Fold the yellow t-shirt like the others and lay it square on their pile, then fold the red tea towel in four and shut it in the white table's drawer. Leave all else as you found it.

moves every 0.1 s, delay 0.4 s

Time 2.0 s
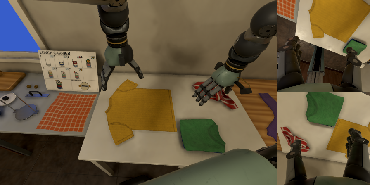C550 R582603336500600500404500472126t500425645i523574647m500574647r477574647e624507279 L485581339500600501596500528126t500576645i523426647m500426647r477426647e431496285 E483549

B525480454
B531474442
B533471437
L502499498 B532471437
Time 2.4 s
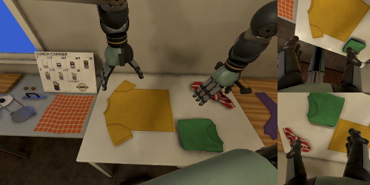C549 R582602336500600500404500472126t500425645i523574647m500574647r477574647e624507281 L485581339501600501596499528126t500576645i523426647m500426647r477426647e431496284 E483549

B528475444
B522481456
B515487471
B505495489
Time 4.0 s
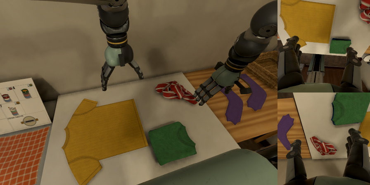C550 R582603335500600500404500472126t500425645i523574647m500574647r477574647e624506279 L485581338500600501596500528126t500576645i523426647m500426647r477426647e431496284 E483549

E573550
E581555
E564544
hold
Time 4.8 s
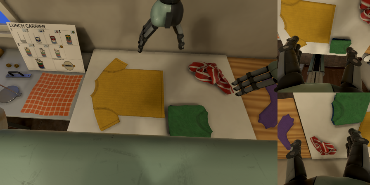C563 R613598304500600500400500507126t500425645i523574647m500574647r477574647e633502237 L523577341501600500600499493126t500576645i523426647m500426647r477426647e454492309 E504563

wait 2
L496501497t500496500i500504500m500504500r500504500
L493502495500499500500t500493500i500507500m500507500r500507500
L488503493500498500500t500490500i500509500m500509500r500509500
L483505491500497500500t500490500i500510500m500510500r500510500
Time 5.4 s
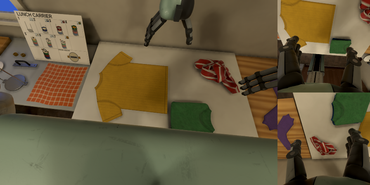C565 R615598301500600500401500510126t500425645i523574647m500574647r477574647e633502233 L527577340501600500599499490126t500576645i523426647m500426647r477426647e456492311 E506564

L479507489500497500500t500491500i500510500m500510500r500510500
L476510487500496500500t500492500i500510500m500510500r500510500
L472513484500495500500t500494500i500511500m500511500r500511500
L469515482500495500500t500494500i500511500m500511500r500511500
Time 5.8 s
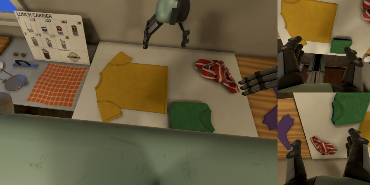C565 R615598301500600500401500510126t500425645i523574647m500574647r477574647e633502233 L523578338500600500600500492115t500567645i523435647m500435647r477435647e453492312 E506564

L466517481500494500500t500493500i500511500m500511500r500511500
L466519480499494500500t500492499i500511500m500511500r500511500
L466521479499494500500t500491499i500511500m500511500r500511500
L468522480500493501500t500491500i500505500m500505500r500505500
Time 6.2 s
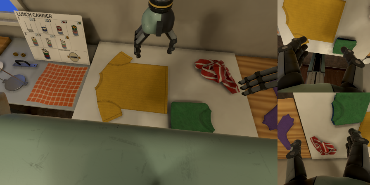C565 R615598301500600500401500510126t500425645i523574647m500574647r477574647e633502233 L512583333501600501600499499093t500558646i523448647m500448647r477448647e442494314 E506564

L470523481500493501500t500490500i500505500m500505500r500505500
L471524481500494500500t500490500i500504500m500504500r500504500e478511501
L471524481500494500500t500490500
L473525481500493500500t500498499i500503499m500503499r500503499
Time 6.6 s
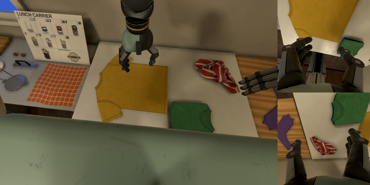C565 R615598301500600500401500510126t500425645i523574647m500574647r477574647e633502233 L498592325501600500600499508071t500550645i523461647m500461647r477461647e428498316 E506564

L475526481499493500500t500489498i500507499m500507499r500507499
L476526482499494500500t500498500i500501500m500501500r500501500
L477527482500494501500t500494500i500502500m500502500r500502500
L480526483500494500500t500501500i500497500m500497500r500497500
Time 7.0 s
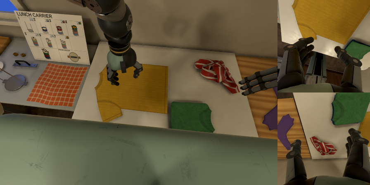C565 R615598301500600500401500510126t500425645i523574647m500574647r477574647e633502233 L486603317500600501598499518057t500539645i523465647m500465647r477465647e417503317 E506564

L484521485500495500500t500501500
L488516489500496500500
L492513491500497500500e496518505
L495509494500498500500e490542509
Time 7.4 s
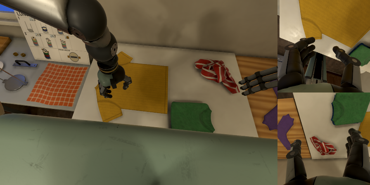C565 R616598301500600500401500510126t500425645i523574647m500574647r477574647e633502233 L476615310500600500596500528049t500534645i523468646m500468646r477468646e411511318 E506564

L496504498e489541507
Le495518502
hold
hold
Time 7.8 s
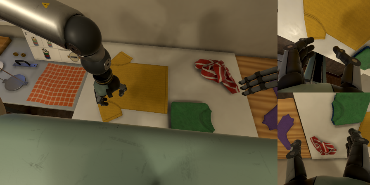C565 R616598301500600500401500510126t500425645i523574647m500574647r477574647e633502233 L472622305500600500594500533052t500536645i523466646m500466646r477466646e407518320 E506564

hold
hold
hold
R499500499500501500500
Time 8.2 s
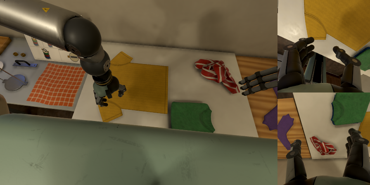C565 R616598301500600500401500510126t500425645i523574647m500574647r477574647e633502233 L472623305500600500594500534052t500536645i523466646m500466646r477466646e404529322 E506564

R499502498501502501500 L499499499
R498504497501503503500
R497506496501505504500
R497509496502506504500
R495512496502507505500
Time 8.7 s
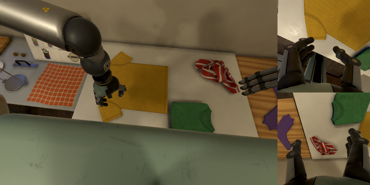C565 R616598301500600500401500511126t500425645i523574647m500574647r477574647e633502233 L472623305500600500594500534052t500536645i523466646m500466646r477466646e404529322 E506564

R492514497502508507500e511524493
R488516497501509508500e513530493
R484518499501509509500e512532495
R479519500501508510500e511535497
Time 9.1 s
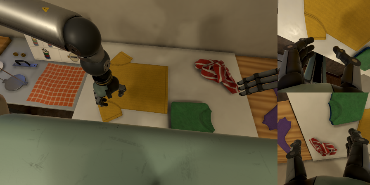C565 R615602300494600502402494518126t500425645i523574647m500574647r477574647e636507230 L472623305500600500594500534052t500536645i523466646m500466646r477466646e404528322 E506564

R474520502501508511500e511538499
R468521504501508512500e509543504
R462520507500506512500e509544509
R456519509499504512500e507545517
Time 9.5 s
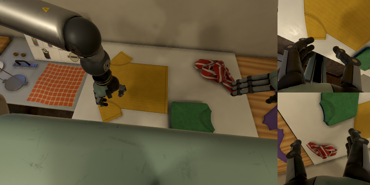C565 R609609300483598505406482530126t500425645i523574647m500574647r477574647e641519227 L472623305500600500594500534052t500536645i523466646m500466646r477466646e404528322 E506564

R451516510498503512500
R445513510498502512500e501543527
R442510509498500510500e498537532
R438507508498497509500e494534540
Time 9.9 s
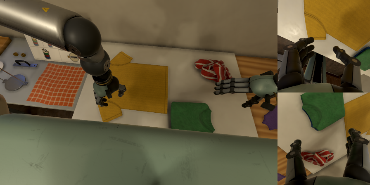C565 R595618303467594508415466539126t500425645i523574647m500574647r477574647e645537228 L471623305500600500594500534052t500536645i523466646m500466646r477466646e404529322 E506564

R434504506497495508500e490532548
R437501503497495505500e487523549
R441500499497494503500e484514551
R444499495498492501500e481507552
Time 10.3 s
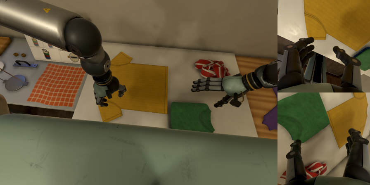C565 R573625307452587506422454543126t500425645i523574647m500574647r477574647e645554238 L472623305500600500594500534052t500536645i523466646m500466646r477466646e404529322 E506564

R449499492498492499500e478501552
R455500489499491496500e475495552
R464501488500491494500e473488549
R471503487500492492500e472484545
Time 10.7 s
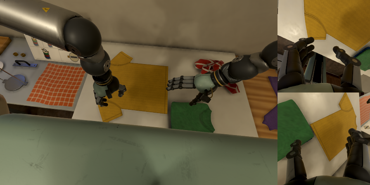C565 R545626308445583498422450538126t500425645i523574647m500574647r477574647e640565260 L472623305500600500594500534052t500536645i523466646m500466646r477466646e404528322 E506564

R478505487501493491500e471478541
R485506488502494489500e471473537
R492507490502494488500e469472534
R498507492503495488500e471472529
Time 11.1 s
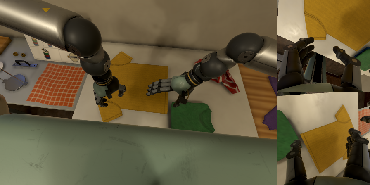C565 R526626304451586489415455528126t500425645i523574647m500574647r477574647e630563282 L472623305500600500594500534052t500536645i523466646m500466646r477466646e405528322 E506564

R503506495504496488500e473471523
R507506497504496488500e472472519
R509507499504497489500e475474515
R511505500505498490500e477475511
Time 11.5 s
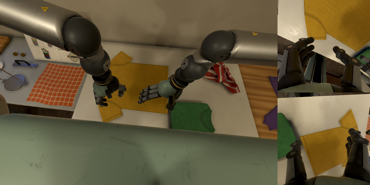C565 R520629300467594487407469518126t500425645i523574647m500574647r477574647e616551299 L472622305500600500594500534052t500536645i523466646m500466646r477466646e405528321 E506564

R511503502505499491500e480477508
R511503502504499492500e482482506
R509501502503499494500e486485504
R508501502502500495500e489489503
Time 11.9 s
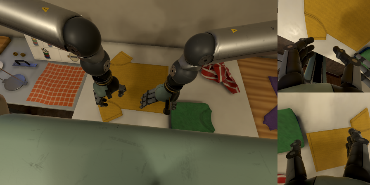C565 R524633299485599492402486512126t500425645i523574647m500574647r477574647e605539307 L472623305500600500594500534052t500536645i523466646m500466646r477466646e405528322 E506564

R506501501502500496500e493493503
R503500500e496497501
hold
hold
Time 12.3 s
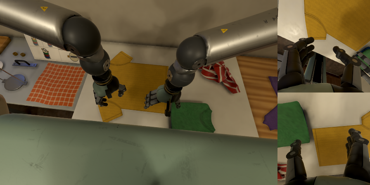C565 R529634301497600498401497510126t500425645i523574647m500574647r477574647e597531310 L472622305500600500594500534052t500536645i523466646m500466646r477466646e405528321 E506564

hold
hold
hold
hold
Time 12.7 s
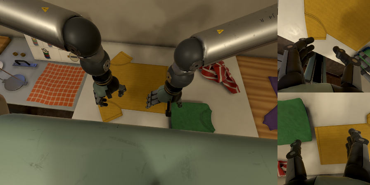C565 R530634302500600500400500510126t500425645i523574647m500574647r477574647e595529311 L472623305500600500594500534052t500536645i523466646m500466646r477466646e405528322 E506564

R500499498
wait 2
Rt500501500i500499500m500499500r500499500 L500501499
R500501499t500504500i500496500m500496500r500496500 L500503499e504498500
R500502499t500507500i500492500m500492500r500492500 L500505498500499500500
R500504499t500510500i500491500m500491500r500491500 L500508498
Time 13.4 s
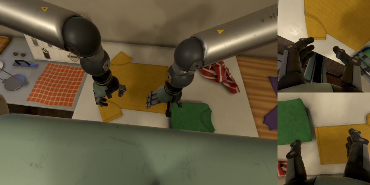C565 R530634301500600500400500510126t500425645i523574647m500574647r477574647e595529311 L472623305500600500594500534052t500536645i523466646m500466646r477466646e405528321 E506564

R500505500t500510500i500490500m500490500r500490500 L500511499501499500500
R500506500t500509500i500490500m500490500r500490500 L500513499
R499507500t500507499i500489499m500489499r500489499 L499515498500499500500
R499508500t500506499i500489499m500489499r500489499 L499516497500499500500
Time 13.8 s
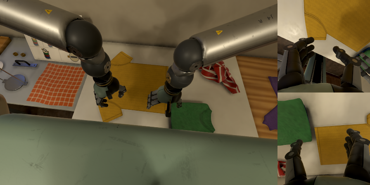C565 R530635301500600500400500510119t500430645i523567647m500567647r477567647e595529311 L472625305500600500594500534052t500536645i523466646m500466646r477466646e405528322 E506564

R500508500t500506500i500489500m500489500r500489500 L498517497500499500500
R500509500t500507499i500490500m500490500r500490500 L498516496500499500500
R500509500t500508499i500489500m500489500r500489500 L498516496500498500500
R500508500t500509500i500489500m500489500r500489500 L498516496
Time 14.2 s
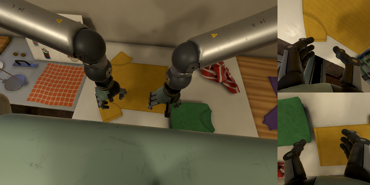C565 R530638302500600500400500509095t500441645i523554647m500554647r477554647e594532312 L471631305500600500593500536052t500536645i523466646m500466646r477466646e406533323 E506564

R500508499t500510500i500495500m500495500r500495500 L498515496501499500500
R500508499t500510500i500495500m500495500r500495500 L498514495501499500500e503508502
R500508499t500510500 L498515495e501510501
R500509499t500505500i500499500m500499500r500499500 L497515495500499500500e499512500
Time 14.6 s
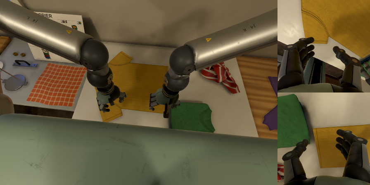C565 R530642302500600500400500509075t500448645i523541646m500541646r477541646e594535313 L470639304500600500593500538052t500536645i523466646m500466646r477466646e407539324 E506564

R500509498t500507500i500495500m500495500r500495500 L497514495500498500500
R500508499t500501500i500499500m500499500r500499500 L496512495
R500509499t500503500 L495513492500499500500
R500508499t500502500 L495512491500499500500
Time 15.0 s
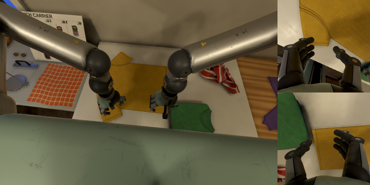C565 R530646302500600500400500509059t500459645i523535646m500535646r477535646e593538313 L469646302500600500592500539052t500536645i523466646m500466646r477466646e407544325 E506564

R500508499 L494512490500499500500
R500508499 L494512489500499500500
R500508499t500501500 L494510489500499500500
R500507499 L494508489
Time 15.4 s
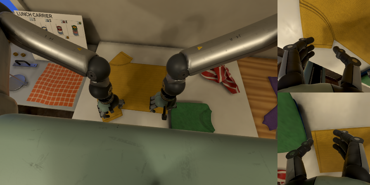C565 R530650302500600500400500509054t500462645i523534646m500534646r477534646e593542314 L467652300500600500591500541052t500536645i523466646m500466646r477466646e407549325 E506564

R500505499 L495506491501499500500
R500504499 L496505493
L498504494
R501501499 L499502496
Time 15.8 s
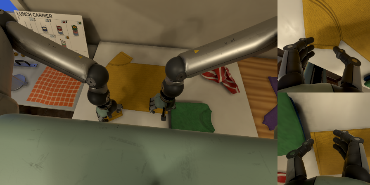C565 R530654302500600500400500509053t500463645i523534646m500534646r477534646e592545314 L465657296500600500591500542052t500536645i523466646m500466646r477466646e405554324 E506564

hold
L500500499
hold
hold
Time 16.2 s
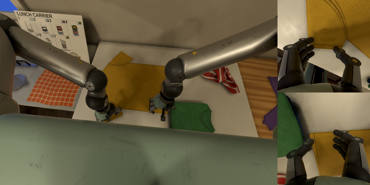C565 R530656302500600500400500509053t500463645i523534646m500534646r477534646e592546314 L463660293500600501590500543052t500536645i523466646m500466646r477466646e404557323 E506564

hold
hold
L501499498
R500500499
hold
L500499499
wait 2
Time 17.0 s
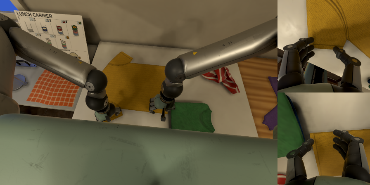C565 R530656302500600500400500509053t500463645i523534646m500534646r477534646e592546314 L463660293500600501590500543052t500536645i523466646m500466646r477466646e404558323 E506564

R500501499500501500500 L500500499
R500504499 L500502499
R500507499 L500504499
R501509499 L501505500
R501510499 L501505500499500500500
R500510499 L500504500
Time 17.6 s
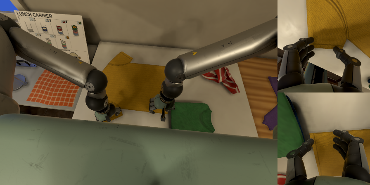C565 R530656302500600500400500510053t500463645i523534646m500534646r477534646e592547314 L463660293500600501590500543052t500536645i523466646m500466646r477466646e404558323 E506564

R500509499 L500504500
R500508499 L500504500
R500506499 L500504500
R500505499 Lt500501501
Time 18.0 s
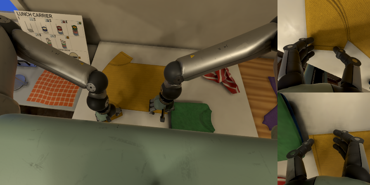C565 R530660302500600500400500510053t500463645i523534646m500534646r477534646e592550314 L463662293500600500590500543052t500536645i523466646m500466646r477466646e404559323 E506564

R500504499t500501500 L500503500i500500501m500500501
R500503499 L500502500
R500502499
Lt500502501i500501501
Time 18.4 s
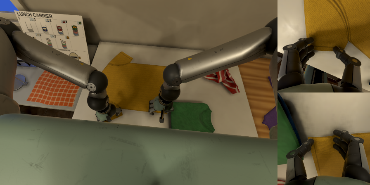C565 R530663303500600500400500510053t500463645i523534646m500534646r477534646e591552315 L463663294500600500590500543052t500535644i523465646m500465646r477466646e403560323 E506564

Rr500501501 L500502499
R500501499
Rt500502501m500501501 L500501500
R500502499m500501500
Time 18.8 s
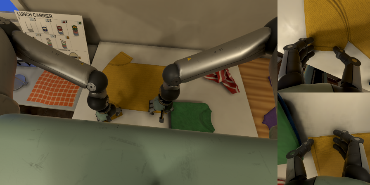C565 R530663303501600500400501510053t500463645i523534646m500534646r477534646e591552315 L463663294500600500590500543052t500535645i523465647m500465647r477466646e403560323 E506564

hold
L500502499
hold
R500501499t500502500 Lt500502500i500500499
hold
R500502499 Lm500500499
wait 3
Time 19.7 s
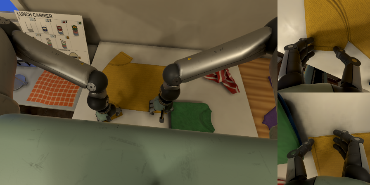C565 R530663303501600500400501510053t500464645i523534646m500535646r477535647e591552315 L463663294500600500590500543053t500536645i523466646m500466647r477466646e403560323 E506564

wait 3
R499502499t500504500i500497500m500497500r500496500 Lt500497500i500503500m500503500r500503500
R498502500t500506500i500495500m500495500r500495500 L500502499t500495500i500504500m500504500r500505500
R497502500r500495500 L499502499i500504500
R497502499t500505500i500495500m500495500r500495500 L498502498t500495500i500504500m500504500r500505500
R497502499t500506500i500495500m500495500r500495500 L498502498t500495500i500504500m500504500r500505500
R497502499i500495500m500495500r500495500 L498502498t500495500i500504500m500504500r500505500
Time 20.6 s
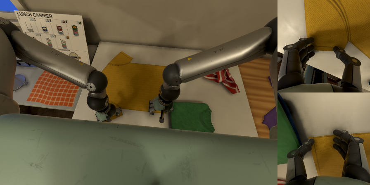C565 R530663303501600500400501510051t500465645i523533647m500534646r477533647e591552315 L463663294500600500590500543051t500536645i523467646m500467646r477467646e403560322 E506564

R497502499t500506500i500495500m500495500r500495500 Lt500495500i500504500m500504500r500504500
R497502499t500506500i500495500m500495500r500495500 L498502498t500495500i500504500m500504500r500504500
R497502499t500506500i500495500m500495500r500495500 Lt500495500i500504500m500504500r500504500
R497502500t500506500i500495500m500495500r500495500 L498502498t500495500i500504500m500504500r500504500
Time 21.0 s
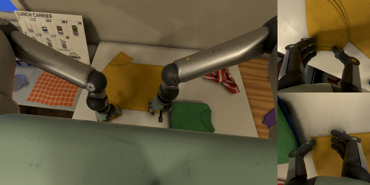C565 R528663303501600500400501510040t500470645i523527647m500528646r477528647e590552315 L463663293500600500590500543043t500532645i523471646m500471646r477473646e403560322 E506564

R497502500t500505500i500495500m500495500r500495500 L498502498t500495500i500504500m500504500r500504500
R497501499t500505500i500495500m500495500r500495500 L498502498t500495500r500504500
R497502499t500505500i500495500m500495500r500495500 L498502498t500495500i500504500m500504500r500504500
R497502499t500505500i500495500m500495500r500495500 L498502498r500504500
